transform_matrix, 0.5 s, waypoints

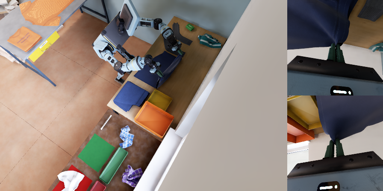R 775 -233 266, 70 0 -72, 1 100 1, 8. L 802 164 160, 70 0 -71, 0 100 0, 3. Base. Camera 1104 -1000 1725, -23 32 -92, 85 53 -3
right matrix: -0.717 0.014 0.697 0.775 0.016 1.000 -0.004 -0.233 -0.697 0.008 -0.717 0.266; gripper: 0.008
left matrix: -0.715 0.003 0.699 0.802 0.005 1.000 0.001 0.164 -0.699 0.004 -0.715 0.160; gripper: 0.003
base: 0.000 0.000 0.000

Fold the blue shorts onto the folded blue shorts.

right matrix: -0.728 0.014 0.686 0.799 0.009 1.000 -0.010 -0.234 -0.686 -0.001 -0.728 0.278; gripper: 0.004
left matrix: -0.734 0.005 0.679 0.813 0.009 1.000 0.003 0.165 -0.679 0.008 -0.734 0.165; gripper: 0.006
